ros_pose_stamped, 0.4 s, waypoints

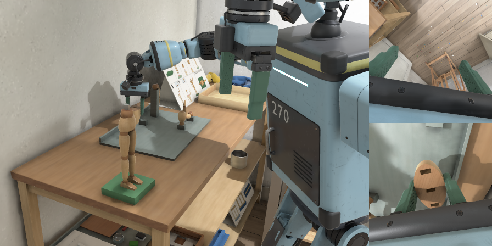R 430 -614 100, 0 0 -100, 94 -33 0, 45. L 376 278 454, 0 0 -100, 0 100 0, 110. Base. Camera 607 781 634, -25 -89 -38, -97 26 4
right_pose: {position: {x: 0.4300, y: -0.6145, z: 0.0998}, orientation: {x: 0.815, y: 0.580, z: 0.001, w: 0.002}}
right_gripper: {position: 0.0453}
left_pose: {position: {x: 0.3763, y: 0.2782, z: 0.4539}, orientation: {x: 0.000, y: 1.000, z: 0.000, w: 0.001}}
left_gripper: {position: 0.1100}
base: {forward: 0.0000, left: 0.0000, turn_left: 0.000}

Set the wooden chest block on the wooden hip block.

right_pose: {position: {x: 0.4518, y: -0.4956, z: 0.2032}, orientation: {x: 0.843, y: 0.538, z: 0.001, w: 0.004}}
right_gripper: {position: 0.0356}
left_pose: {position: {x: 0.3764, y: 0.2782, z: 0.4538}, orientation: {x: 0.000, y: 1.000, z: 0.000, w: 0.000}}
base: {forward: -0.0002, left: -0.0001, turn_left: 0.000}
